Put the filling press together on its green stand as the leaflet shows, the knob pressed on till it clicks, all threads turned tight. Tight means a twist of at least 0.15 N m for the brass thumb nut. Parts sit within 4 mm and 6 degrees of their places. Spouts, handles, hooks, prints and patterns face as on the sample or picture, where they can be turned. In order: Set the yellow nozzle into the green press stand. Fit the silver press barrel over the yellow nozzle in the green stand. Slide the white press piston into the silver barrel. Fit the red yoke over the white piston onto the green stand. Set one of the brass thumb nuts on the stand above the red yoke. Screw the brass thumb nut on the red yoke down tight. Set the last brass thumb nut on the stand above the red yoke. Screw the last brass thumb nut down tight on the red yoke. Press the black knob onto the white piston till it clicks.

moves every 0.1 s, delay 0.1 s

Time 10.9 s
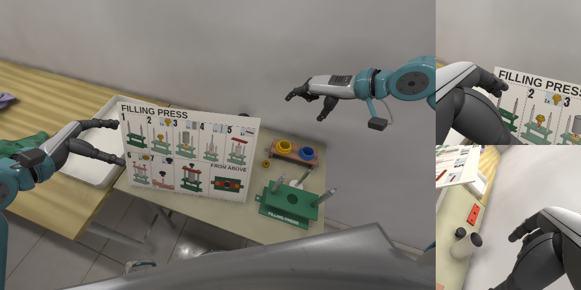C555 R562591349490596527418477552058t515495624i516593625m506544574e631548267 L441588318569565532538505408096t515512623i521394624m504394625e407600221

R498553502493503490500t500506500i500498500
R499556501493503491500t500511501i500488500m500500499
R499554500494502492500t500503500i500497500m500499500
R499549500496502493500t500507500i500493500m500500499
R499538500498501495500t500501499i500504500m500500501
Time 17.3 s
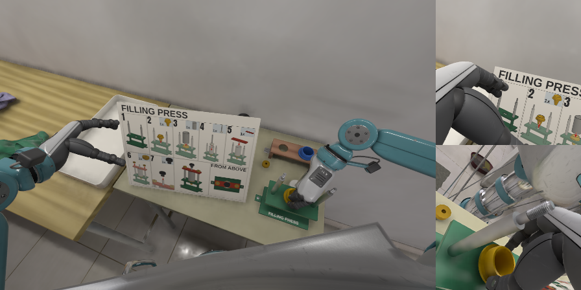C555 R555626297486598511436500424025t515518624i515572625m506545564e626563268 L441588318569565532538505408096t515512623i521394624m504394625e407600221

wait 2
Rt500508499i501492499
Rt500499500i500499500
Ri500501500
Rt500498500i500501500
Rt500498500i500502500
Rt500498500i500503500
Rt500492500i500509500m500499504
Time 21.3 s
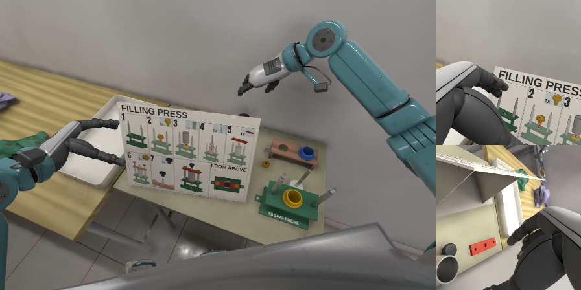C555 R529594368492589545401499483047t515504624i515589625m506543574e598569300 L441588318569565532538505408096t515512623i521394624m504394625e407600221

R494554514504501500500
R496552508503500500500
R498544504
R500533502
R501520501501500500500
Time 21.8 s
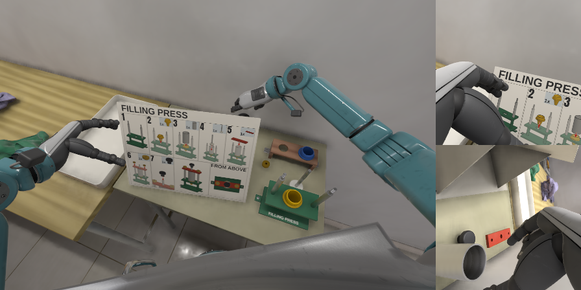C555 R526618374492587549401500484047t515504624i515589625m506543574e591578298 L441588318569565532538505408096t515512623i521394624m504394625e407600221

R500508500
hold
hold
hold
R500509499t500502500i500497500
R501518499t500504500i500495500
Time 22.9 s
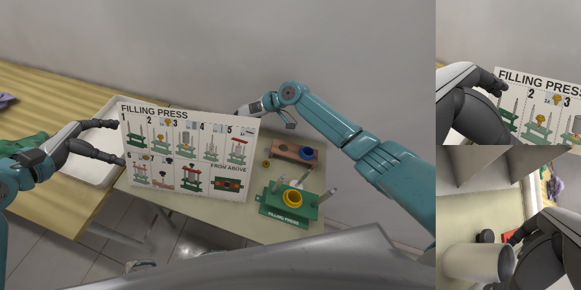C555 R526630374492587549401500484039t515509624i515582625m506543574e588582295 L441588318569565532538505408096t515512623i521394624m504394625e407600221

Rt500504500i500495500
Rt500504500i500495500
Rt500499500i500499500
Rt501506499i501493499m500500499
Rt501513499i501487498m500500497
Rt501519497i502482496
Rt501518498m500500497
Rt501519497i502480496m500500497
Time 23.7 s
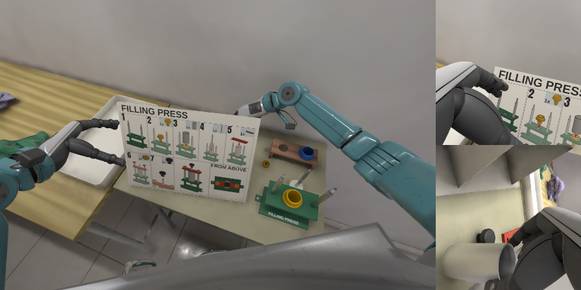C555 R526630374492587549401500484031t515514624i515576625m506543572e588582295 L441588318569565532538505408096t515512623i521394624m504394625e407600221

R501495500m500500497
R503487499500501500500m500500497
R511478493500498500500t501520497m500500497e519491497
R525475482500493500500e532487490
R535473472500488500500t500520497m500500497
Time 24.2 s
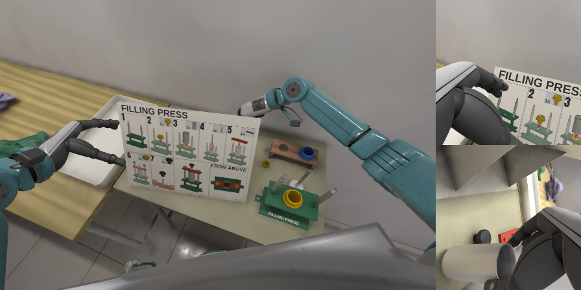C555 R529624371491587549402500482031t516514624i515575625m506544567e592581295 L441588318569565532538505408096t515512623i521394624m504394625e407600220

R538471466500485501500
R534470462500482501500
R530471460500480500500i502481496m500501498
R525472458500480500500
R522473457500480500500
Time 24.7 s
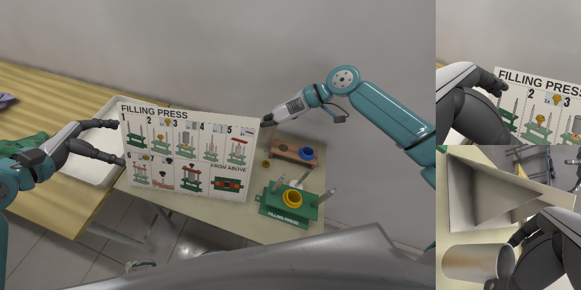C555 R546611353477586545411500454031t516514624i516575625m506544564e611572285 L441588318569565532538505408096t515512623i521394624m504394625e407600220

R519475455500480500500
R516476454499480500500
R512479451499480500500
R510482448500480500500
R508486446500480500500
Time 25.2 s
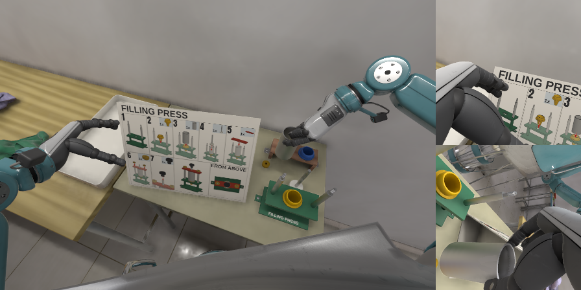C555 R553599328463586534432501427031t516514624i516575625m506545563e623562275 L441588318569565532538505408096t515512623i521394624m504394625e407600220

R507491444499480500500e518465481
R505498445499481501500e515462483
R504506449499482501500e512463486
R503512461499486500500e506476493
R502515477499490500500
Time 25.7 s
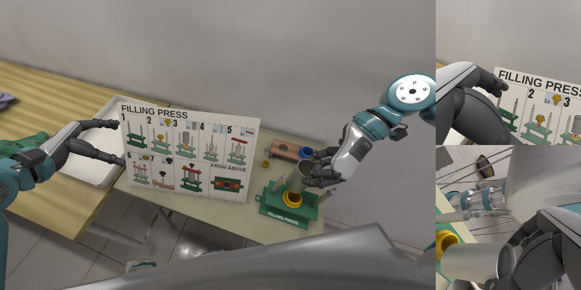C555 R556599301454586521460500409031t516514624i516575625m506545563e632544266 L441588318569565532538505408096t515512623i521394624m504394625e407600221

R501513491500495500500
R501506497500498500500
hold
hold
hold
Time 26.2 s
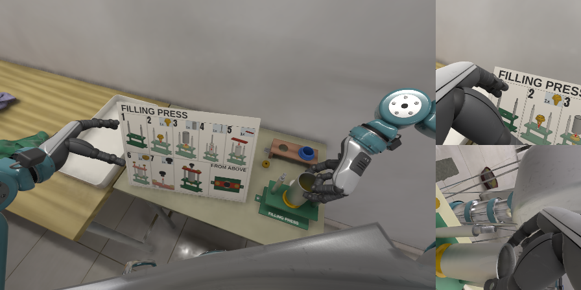C555 R556603297453587517466500406031t516514624i516575625m506545563e632543265 L441588318569565532538505408096t515512623i521394624m504394625e407600221

R500502501
R499505500500500499500
R499507499
R500508499
R500509500
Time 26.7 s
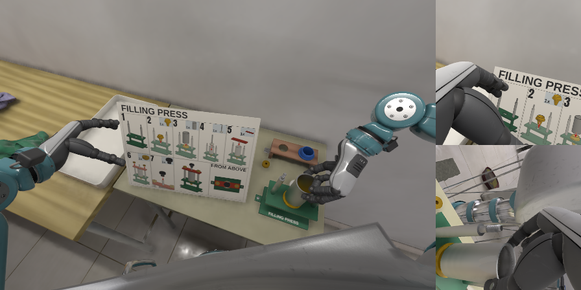C555 R556606297454587517466500406031t516514624i516575625m506545563e632546265 L441588318569565532538505408096t515512623i521394624m504394625e407600221

R500508500
R500504500
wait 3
R500501500t499519497i501483496m500501499
Rt499516498i501487498m500501500
Rt499503501i500502502m500500503
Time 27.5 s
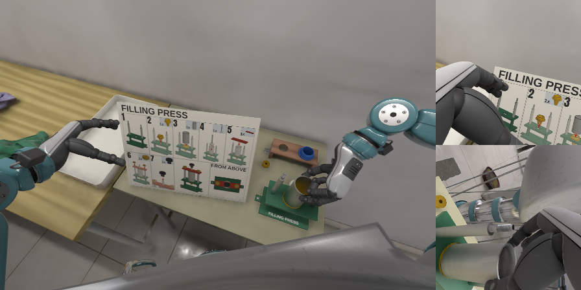C555 R556609297454587517466500406032t515514624i515576625m506545563e632548265 L441588318569565532538505408096t515512623i521394624m504394625e407600221

R500500500t500489502i500519502m500499506
Rt501478500i500526499m500498508
Rt501477498m500499508
Rt501483497i500513497
Ri500506498m500500503
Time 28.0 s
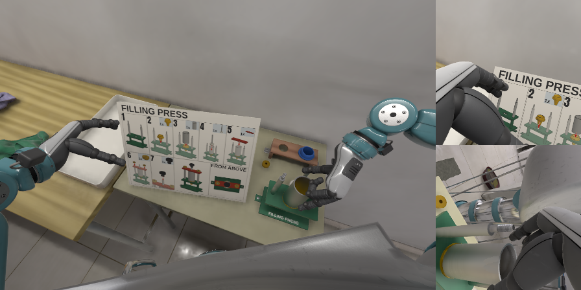C555 R556609297454587517466500406064t515494625i515601625m506543572e632548265 L441588318569565532538505408096t515512623i521394624m504394625e407600221

hold
Rt500504501i500498501m500500501
R500497500t500511501i500492501
R500494500t500515501i500488501
R500489500t500513497i500488497
R500486500t500511492i500490492
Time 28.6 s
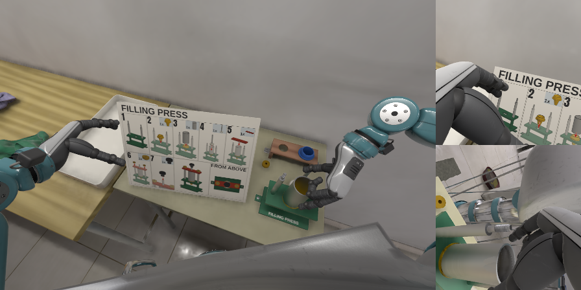C555 R556607297454587517466500406056t515498625i515595626m506543574e632547265 L441588318569565532538505408096t515512623i521394624m504394625e407600221

R502484503500500501500t500512485i500489485
R504483507500501502500t500510485i501489485
R508488514501502503500t501510489i501490490
R511494521502503504500t501512495i501490496
R513500525501504504500i501492499
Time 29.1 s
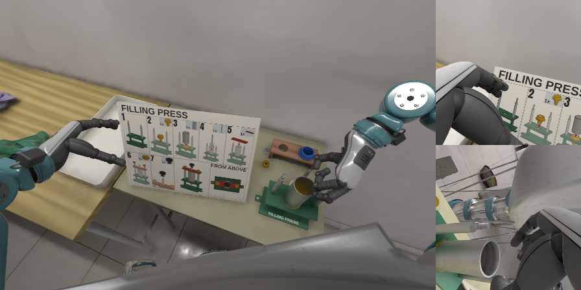C555 R558600300452586518464500407029t516516608i516577609m506543574e633541265 L441588318569565532538505408096t515512623i521394624m504394625e407600221

R513503526501503504500t500500499i501496499
R513506526502502504500t499495500
R513508525502502504500t500499500i500499500
R511514520502501504500
R508520513503500505500t501504499
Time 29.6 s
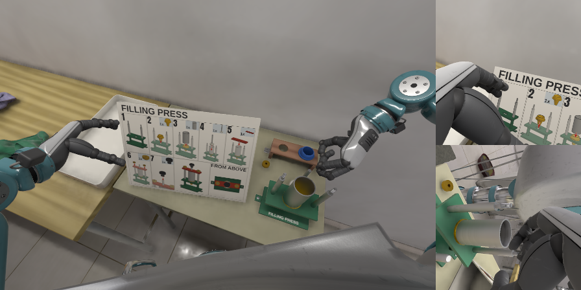C555 R564601313446581523460500408022t516520607i517570607m506543574e631549266 L441588318569565532538505408096t515512623i521394624m504394625e407600221

R505523505503501504500i500498499
R502523498502503503500t501505498i501494498m500500498
R500520496501504502500t500502500i500499500m500501500
R499517497500504501500t500502500i500498500m500500499
R499513499t500500501i500503501m500500501
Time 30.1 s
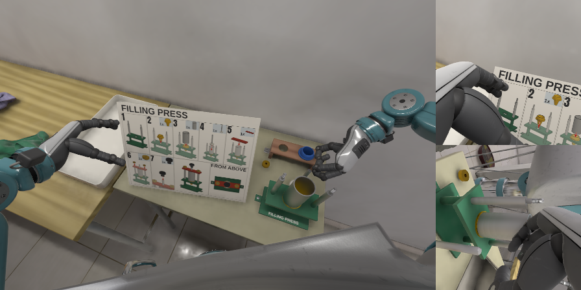C555 R566612316442576528457500410014t517526605i518565607m506544573e630554265 L441588318569565532538505408096t515512623i521394624m504394625e407600221

R500510500
R500505500
R500502500
hold
hold
R500508500t500501500i499499500
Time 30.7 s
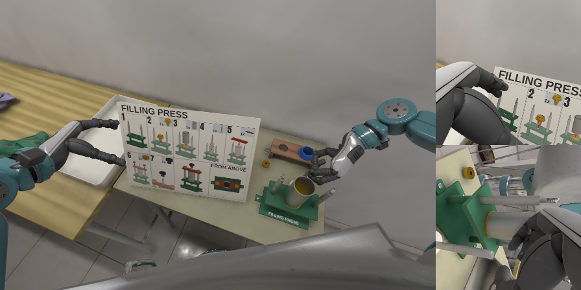C555 R566616316442576529455500411015t517526606i518568607m506544574e629557265 L441588318569565532538505408096t515512623i521394624m504394625e407600221

R500517500t500505500i500495500
R500521500e495511501
R500518500i501495500
R500511500i501495500
Ri500495500
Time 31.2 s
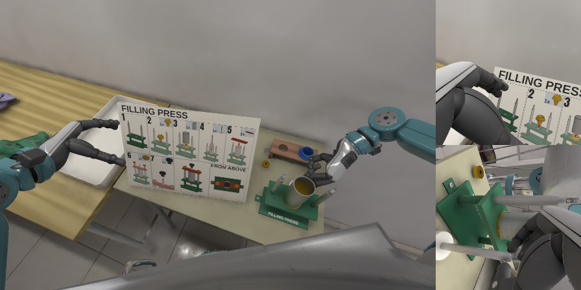C555 R566624316442576529455500411008t517530606i518564608m506544574e628561265 L441588318569565532538505408096t515512623i521394624m504394625e407600220

Rt500501500i500495500
Rt500503500i500495500
Rt501504500i501495500
Ri501495500
Rt501501499i501498499
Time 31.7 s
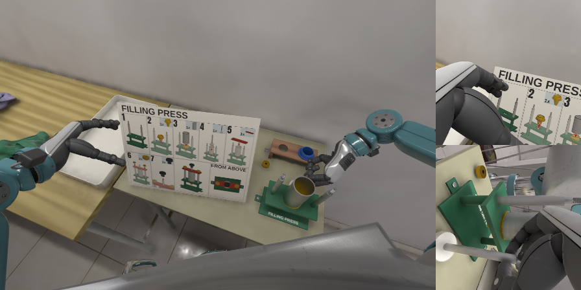C555 R566625316442576529455500411002t517533607i518557608m506544574e627562265 L441588318569565532538505408096t515512623i521394624m504394625e407600220

Rt501506496i501493495m500500498
Rt501512493i502489492m500500497
Rt501513493i502488492m500500497
Rt501514493i503487493m500500497
Rt501513494m500500497
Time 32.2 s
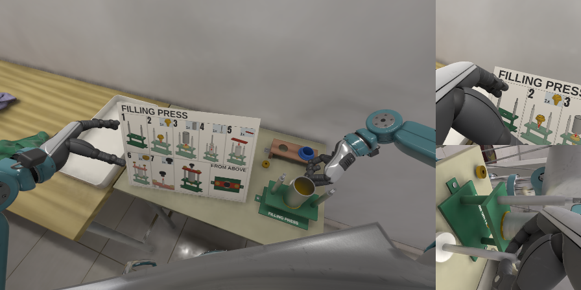C555 R566625316442576529455500411000t518535605i519555607m506544571e627562265 L441588318569565532538505408096t515512623i521394624m504394625e407600220

Rm500500497
R500496501m500500497
R500488500
R502476501500497500500m500500497
R504466503500492500500
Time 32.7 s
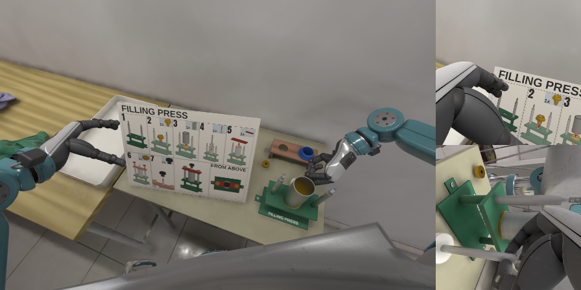C555 R566623316442576529455500411000t518535606i519555608m506544567e628561265 L441588318569565532538505408096t515512623i521394624m504394625e407600220

R504458504500489500500m500500497
R501452502500490500500
R498450498500491500500
R494450494500492500500m500501499
R490451490500493500500
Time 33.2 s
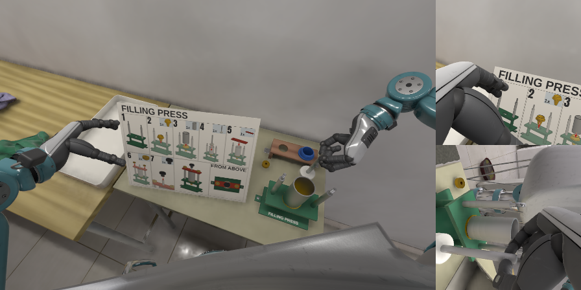C555 R567601316439577520470500405000t518535606i519555608m506544564e629554268 L441588318569565532538505408096t515512623i521394624m504394625e407600220

R487452486500494500500
R484456482500495501500
R481460476500495501500e503483500
R480471472499496501500e504482497
R480486470499497500500e505480494
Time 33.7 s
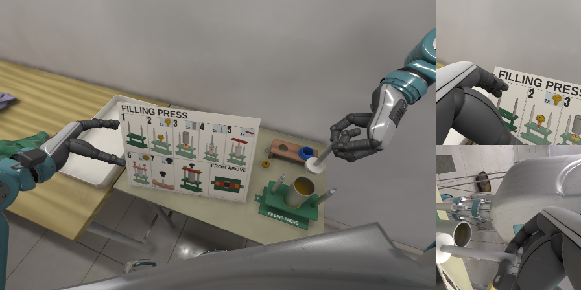C555 R560578308437577514480501402000t517535606i519555608m506545563e631546269 L441588318569565532538505408096t515512623i521394624m504394625e407600220

R484501476e505483492
R492510486500499501500
R498512495
hold
hold
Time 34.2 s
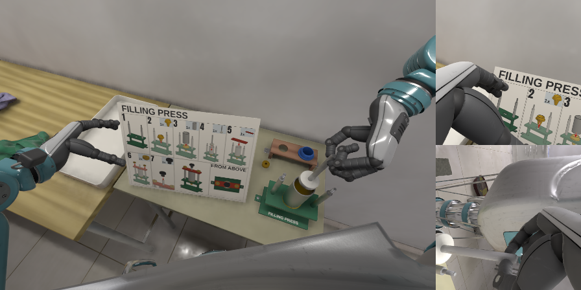C555 R553577298436576511483500402000t518535606i519555608m506545563e633538266 L441589318569565532538505408096t515512623i521394624m504394625e407600220

hold
hold
R498501498
R496503497
R496506497
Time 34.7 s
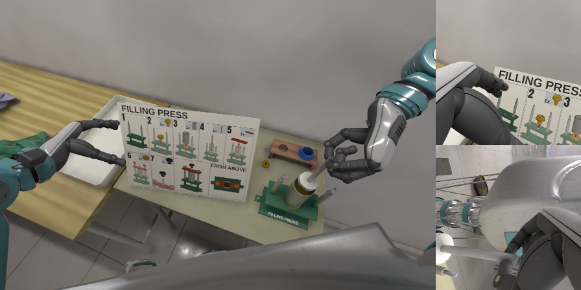C555 R553578297436576511483500401000t518535606i519555608m506545563e633538266 L441589318569565532538505408096t515512623i521394624m504394625e407600220

R498507498
R500508499
R500507499
R500504500
R500503500
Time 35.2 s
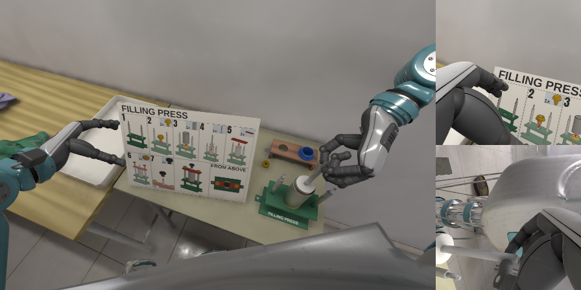C555 R552581297436576511483500401000t517535606i519555608m506545563e633540266 L441589318569565532538505408096t515512623i521394624m504394625e407600220

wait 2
R501508501
R501514501499500500500
R501518502
R501520502499500501500
R501521502
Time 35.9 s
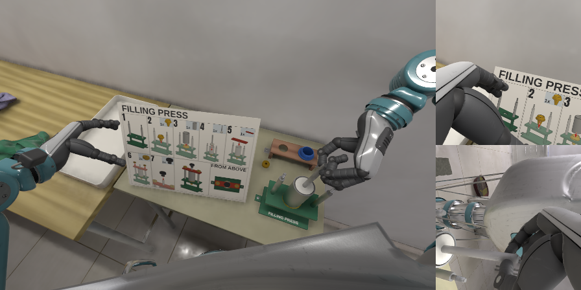C555 R552585297436576511483499401000t516535605i519555607m506545563e632541267 L441589318569565532538505408096t515512623i521394624m504394625e407600221

R501521502499500500500
R501520502499500500500
R502520502
R502521501499500501500
R501521502
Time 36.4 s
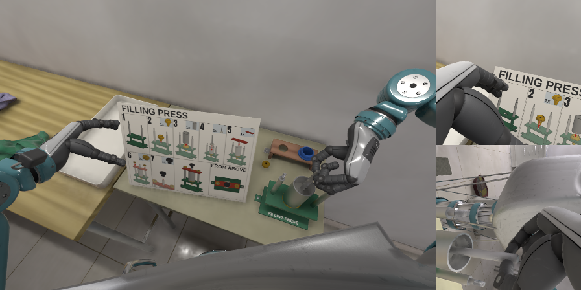C555 R553593297436576509483497401000t516535605i519555607m506545563e632547267 L441589318569565532538505408096t515512623i521394624m504394625e407600220

R501521502499501500500
R501521502499500500500
R501520501499500500500
R501518501499500500500
R502515501
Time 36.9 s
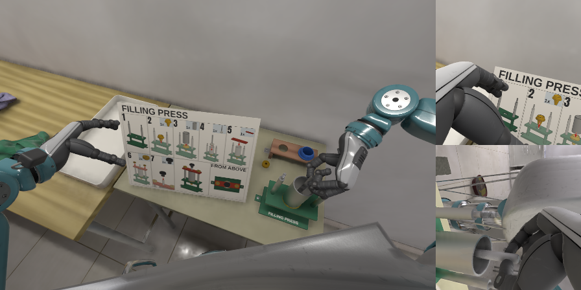C555 R553601298434575508483495402000t516535605i519555607m506545563e630553267 L441589318569565532538505408096t515512623i521394624m504394625e407600221

hold
R502513501500500500500
R502512500
hold
hold
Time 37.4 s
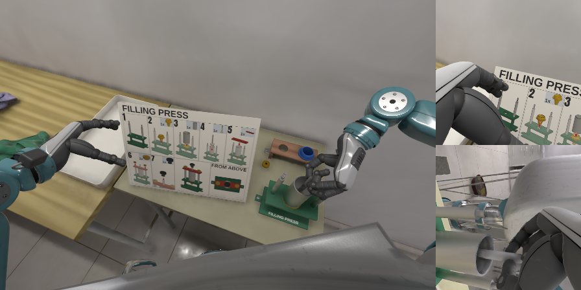C555 R553602298434575507483495402000t514536604i519556607m506545563e630553267 L441589318569565532538505408096t515512623i521394624m504394625e407600221

R502509501t503506498i502493497 L495497497
R502506501t500500501i500499500 L487494493
R502503501t500499500i500501500 L478490487
R502501500t500497501i499501500 L471487482
R501500500t501496502i500501500 L464485478
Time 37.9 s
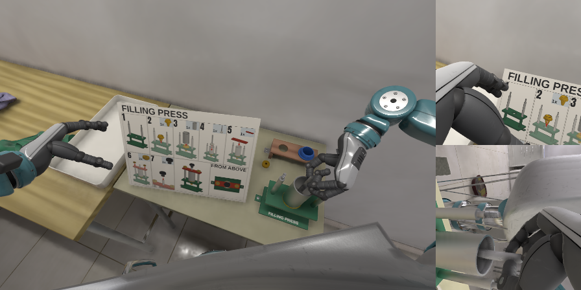C555 R553602298435575507483495402001t513536604i518559608m506545563e630553267 L434586314569565532539505408096t515512623i521394624m504394625e403598217

R500499500i500501499 L461484477e485486478
R500493500t501491501i499509500m500499504 L460484476e488487480
R500487500t502494501m500499507 L460484477e491488482
R500480500m500498507 L463485478
R500476500t502499501m500500506 L468487480
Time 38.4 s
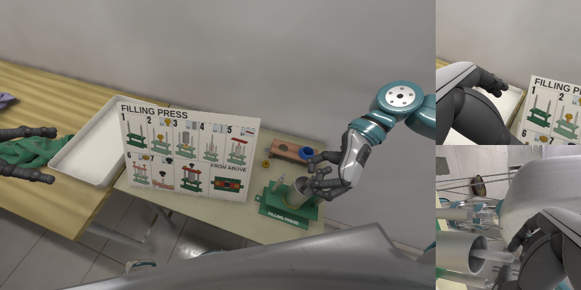C555 R553598298435575508483495402013t515527606i517567607m506543568e631551267 L414577302569565532539505408096t515512623i521394624m504394625e396591206

R500479500m500500505 L476491486
R500484501t501500500 L483494491
R500492500 L492497496
L497499498
hold
